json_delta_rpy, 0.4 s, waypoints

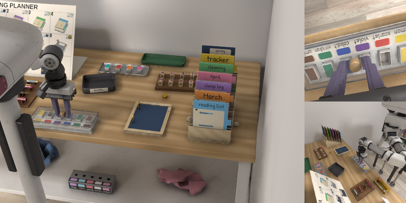R 541 -15 48, 1 0 -100, -6 100 0, 30. Base. Camera -552 -713 973, 77 26 -58, 29 -96 -4

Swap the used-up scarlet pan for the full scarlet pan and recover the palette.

{"arm": {"position": {"x": 0.0, "y": -0.1, "z": 3.9}, "grip": 0.11}, "base": {"forward": -0.1, "left": 0.2, "turn_left": 0.0}}
